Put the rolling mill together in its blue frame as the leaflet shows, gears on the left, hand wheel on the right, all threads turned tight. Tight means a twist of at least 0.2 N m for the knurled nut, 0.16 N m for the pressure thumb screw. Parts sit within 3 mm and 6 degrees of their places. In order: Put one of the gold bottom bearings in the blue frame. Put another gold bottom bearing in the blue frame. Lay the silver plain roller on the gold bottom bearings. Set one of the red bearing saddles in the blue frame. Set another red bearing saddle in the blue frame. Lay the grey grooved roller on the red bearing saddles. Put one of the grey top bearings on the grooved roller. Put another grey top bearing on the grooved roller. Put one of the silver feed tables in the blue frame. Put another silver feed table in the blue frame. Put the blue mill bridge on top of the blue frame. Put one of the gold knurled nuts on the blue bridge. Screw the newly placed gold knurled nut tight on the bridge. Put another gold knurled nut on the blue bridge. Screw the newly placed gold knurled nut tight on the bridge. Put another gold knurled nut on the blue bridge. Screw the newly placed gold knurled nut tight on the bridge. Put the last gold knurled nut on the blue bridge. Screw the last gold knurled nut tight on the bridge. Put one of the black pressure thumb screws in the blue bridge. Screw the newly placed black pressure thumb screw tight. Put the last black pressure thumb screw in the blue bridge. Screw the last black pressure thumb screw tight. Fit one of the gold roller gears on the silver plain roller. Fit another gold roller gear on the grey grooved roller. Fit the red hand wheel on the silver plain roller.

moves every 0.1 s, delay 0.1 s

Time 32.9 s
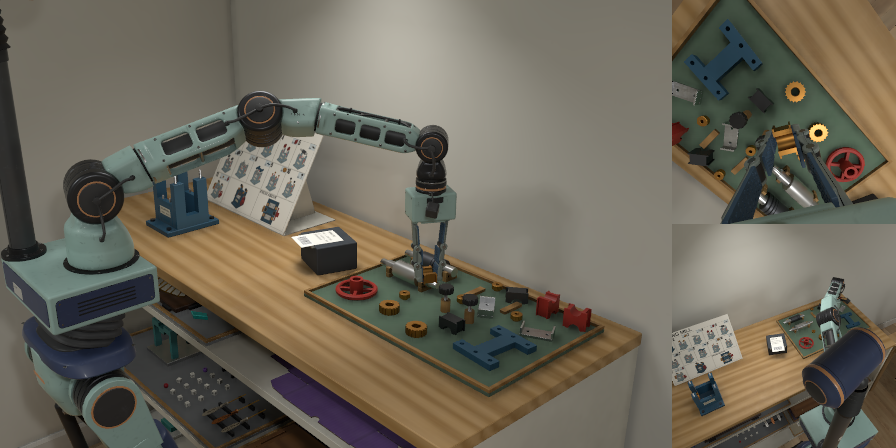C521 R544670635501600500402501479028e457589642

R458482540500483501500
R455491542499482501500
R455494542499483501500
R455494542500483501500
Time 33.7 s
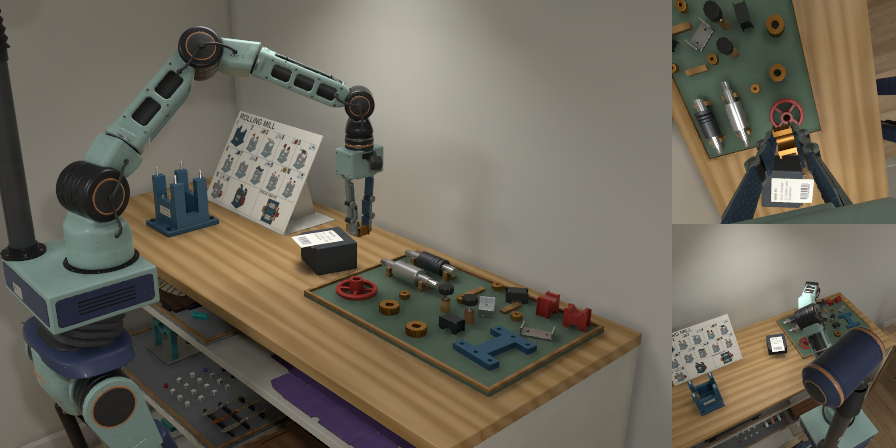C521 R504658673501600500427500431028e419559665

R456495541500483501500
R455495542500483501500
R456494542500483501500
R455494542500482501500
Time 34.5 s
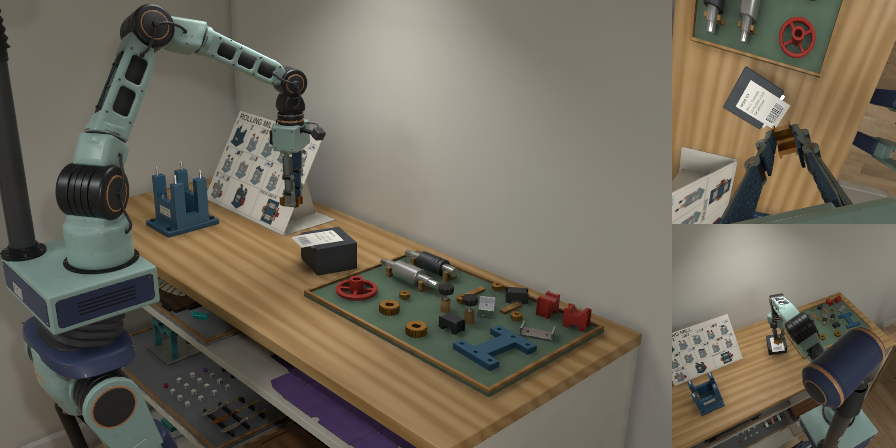C521 R467654707500600500469500405028e397550667

R456494542501483501500e482499505
R455495542501482501500
R455495542500482501500
R455495542500483500500
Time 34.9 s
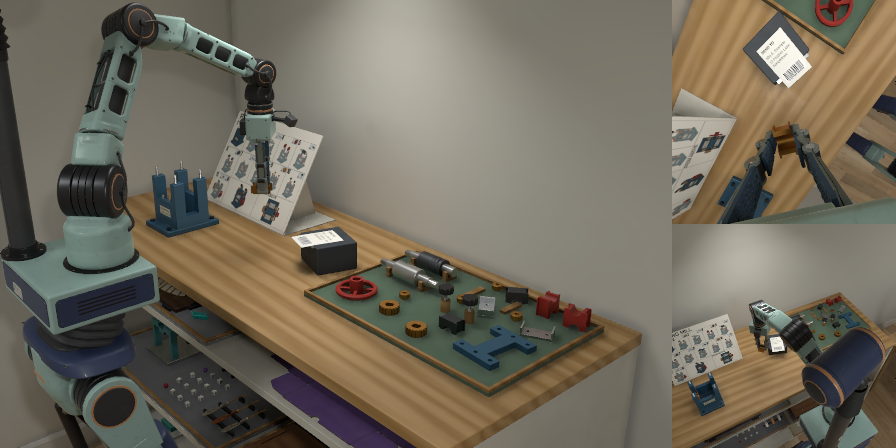C521 R447651726500600500496500400028e388550670

R456495542501483500500
R456495541501483501500
R456494542500483501500
R456495542500483500500
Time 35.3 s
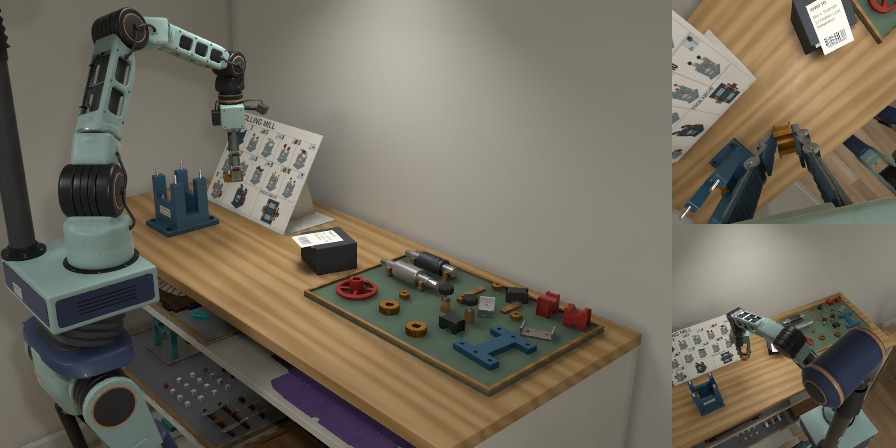C521 R425649747500600500525500403028e381555676

R455495543501482500500
R455495542501482501500e488522520
R457498541501484501500
R458503539500484500500
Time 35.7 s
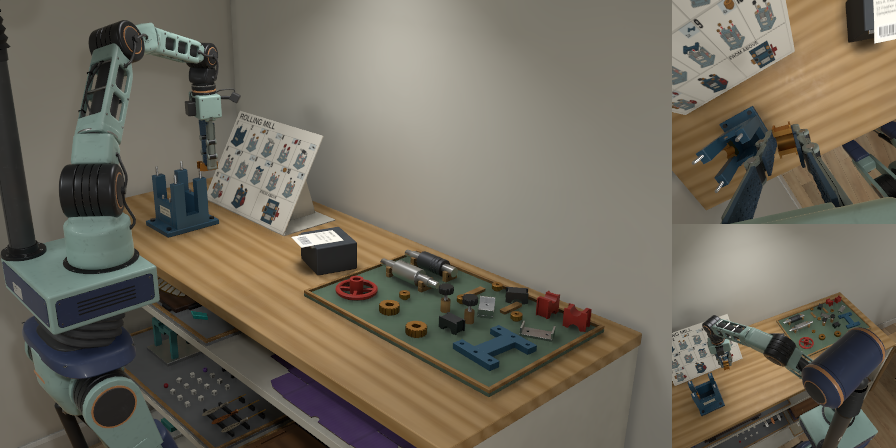C521 R405647765500600500550500414028e376564685

R468514530500487500500
R480524519501492501500
R491524509
R498518503501499500500
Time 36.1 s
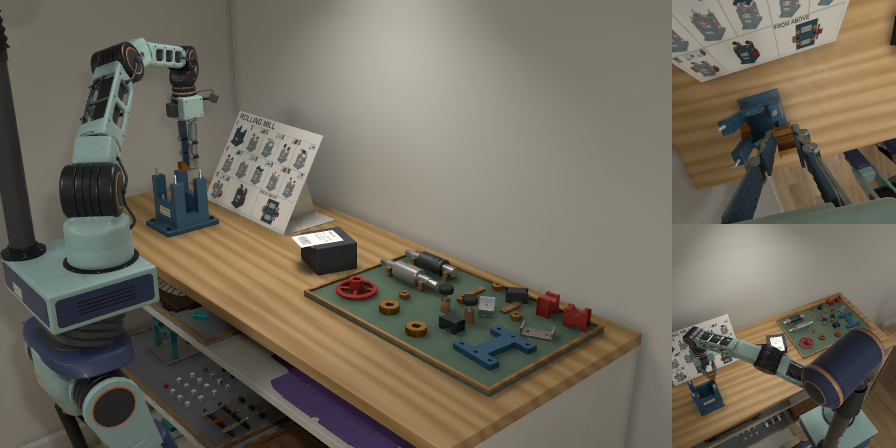C521 R393654777500600499564500423028e374574692

R500511500
R500506499
R500502500
R500500500
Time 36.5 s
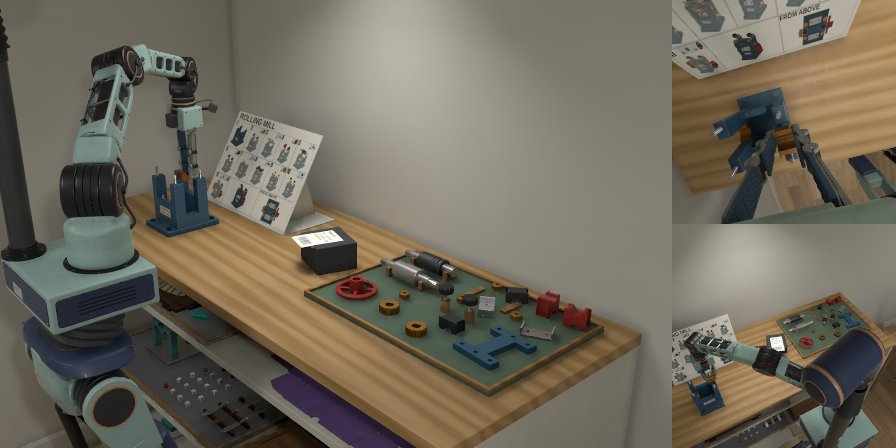C521 R393659777500600500564500423028e374575692

hold
hold
hold
R500503500
R500506499501500500500
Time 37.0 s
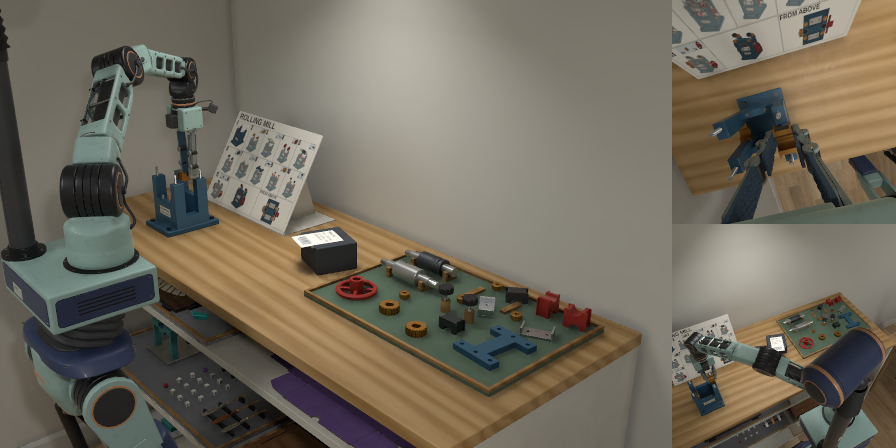C521 R393659777500600500564500423028e374575692

R500508499
R500509500
R500517500
R500525500
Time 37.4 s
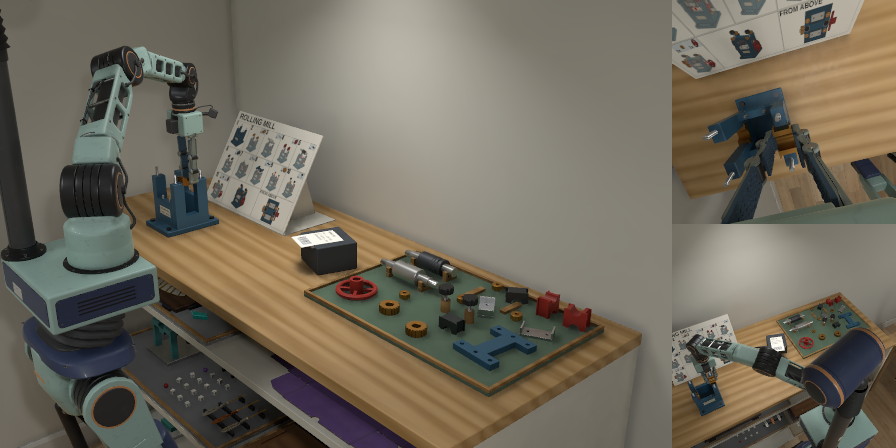C521 R393665777500600501564501423028e374576693

R500528500
R500529499
R500529500
R500527500
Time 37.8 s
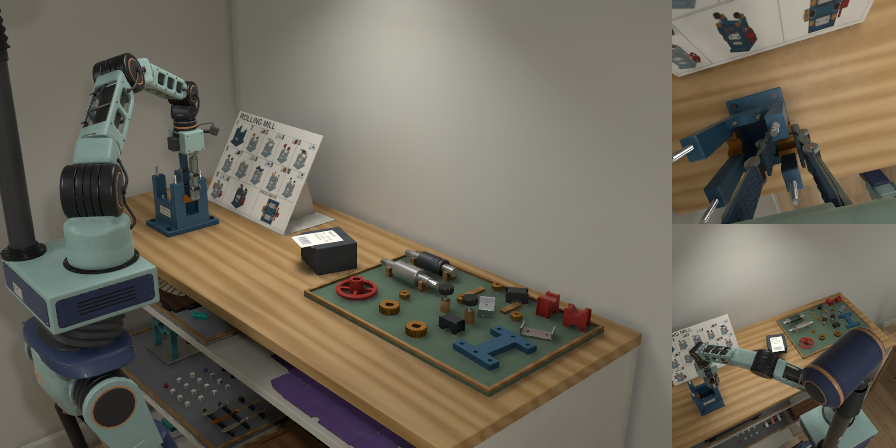C521 R393678777500600501564500423028e374581695

R500521499
R500514499
R500508500
R500505500
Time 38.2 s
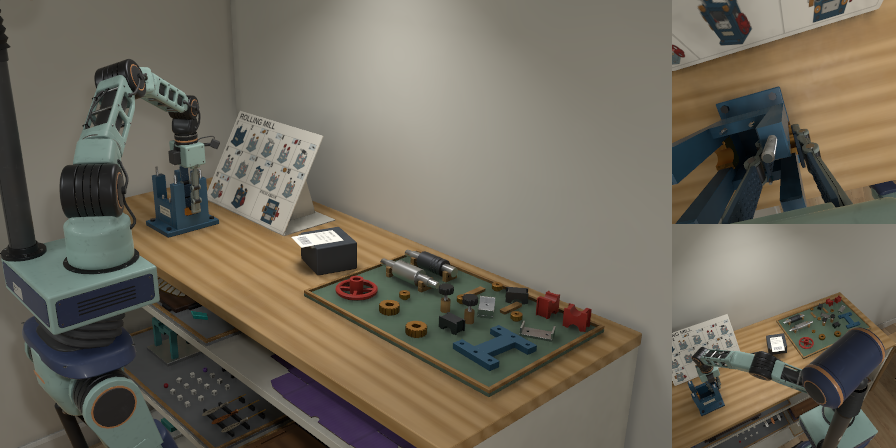C521 R393685777500600501564501423028e374584697

hold
hold
R500500500
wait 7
R500500500500500500510
hold
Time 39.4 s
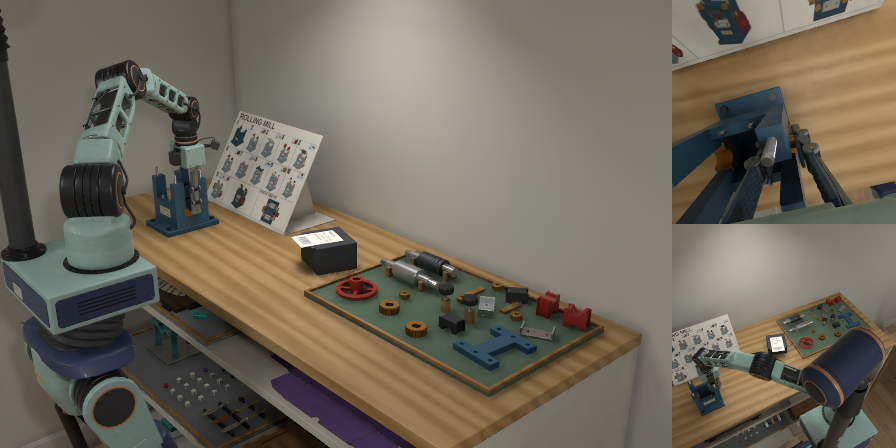C521 R393685777500600501564501423028e374584697

hold
hold
R500498500
R500491500
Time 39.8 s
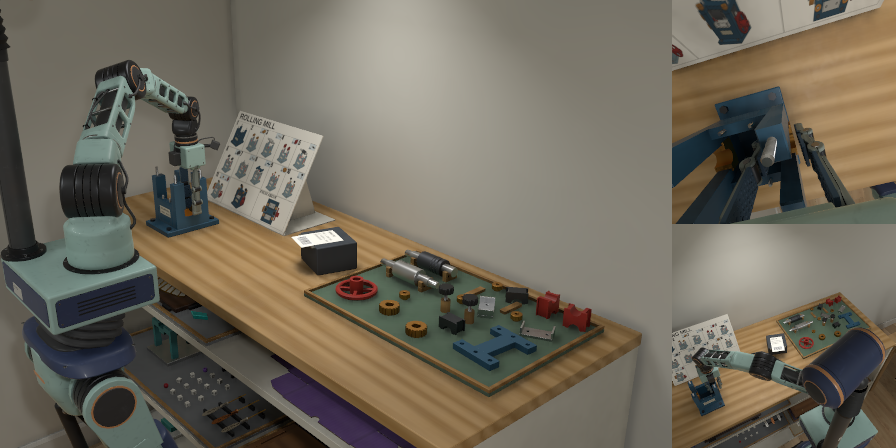C521 R393685777500600501564501423039e374584697

R499480500
R499464500
R500450500
R501441500
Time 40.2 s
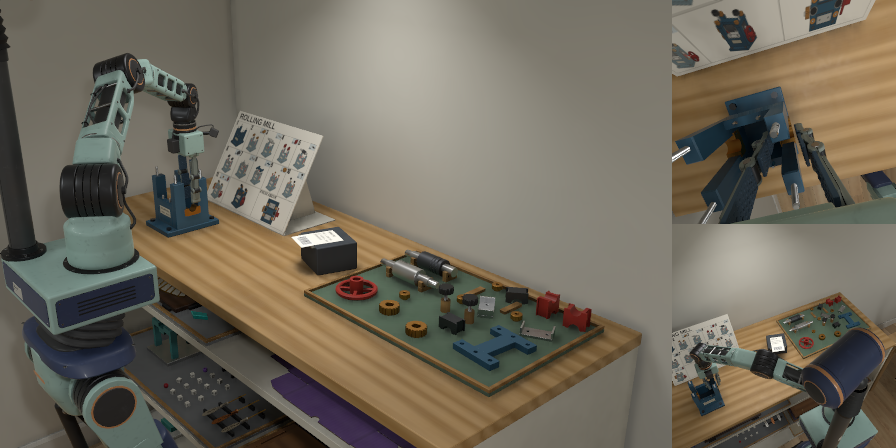C521 R393670777500600501564501423039e374577693

R504440498500500500503
R515447490
R529456480500500499505
R542478471
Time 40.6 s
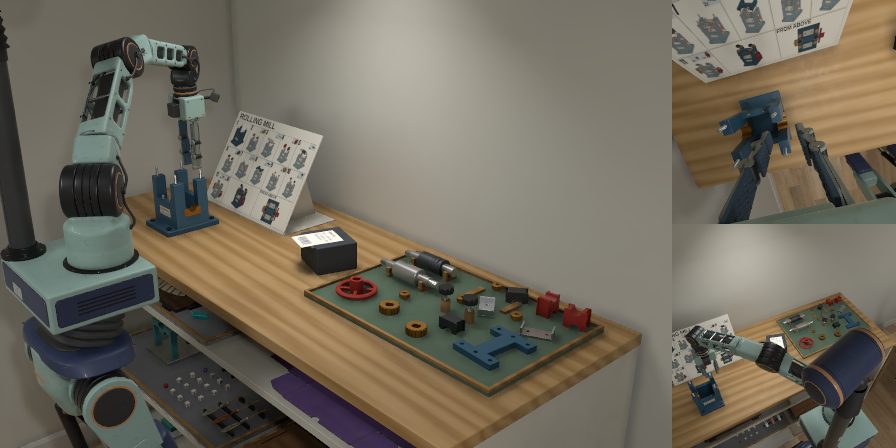C521 R399646772501600502564501423045e377566687

R549497467500500499504
R552507465e513481483
R552509465500500499504e514485485
R551510465e516488486
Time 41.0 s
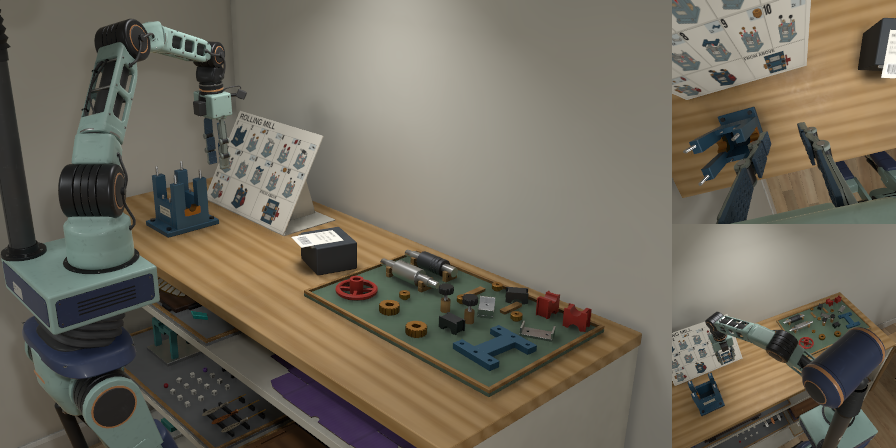C521 R421647757502600503564501423053e383557679

R552510465500500499504
R552510465501500498500
R551509465501500498504
R551509465
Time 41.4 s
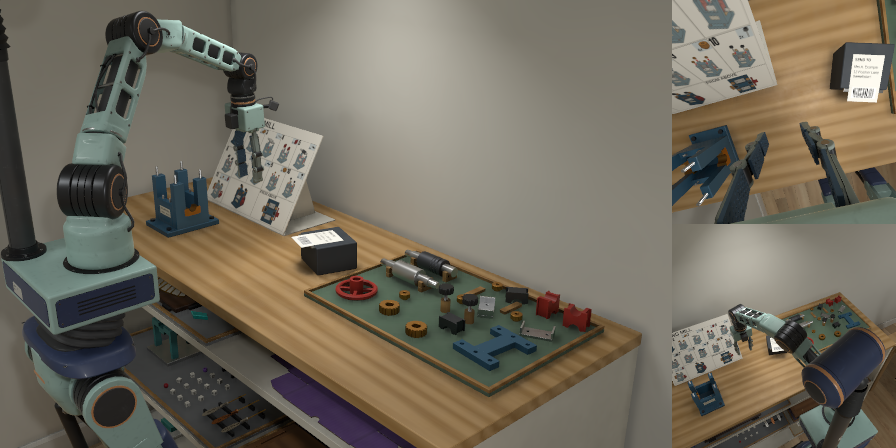C521 R444652742504600505564501423061e392553673

R552510464500500499504
R551510465500500499500
R550510465501500498504
R551510465
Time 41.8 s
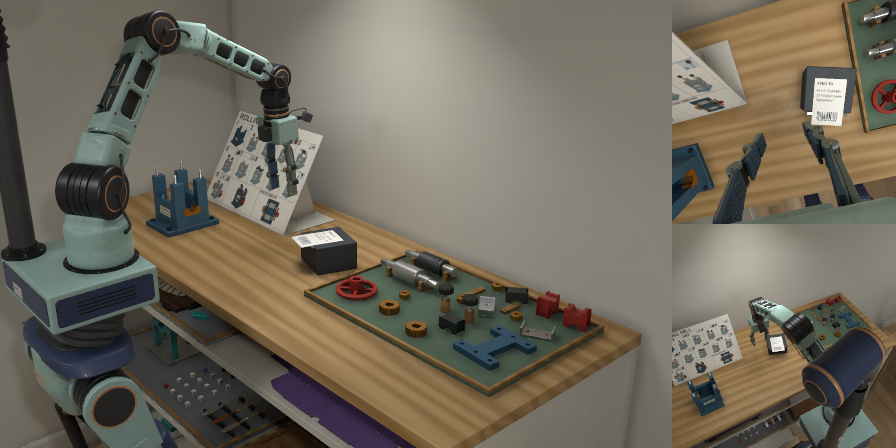C521 R464655728505600505564501423067e400553670

R552510465500500498504e525508495
R551510465e525510496
R552510465501500499504e529510493
R552510464e531511491
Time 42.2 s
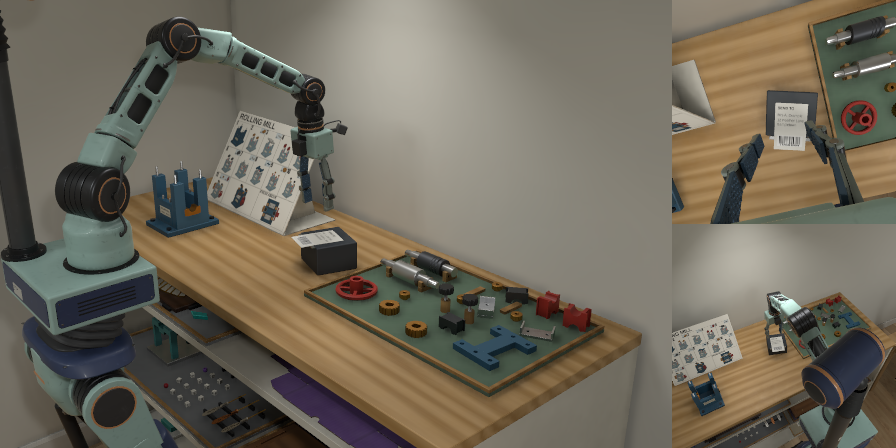C521 R490660711507600506564500424077e416557666

R551510465501501498504e531514490
R551510465e531516489
R552510465501500498504e533519488
R551510466
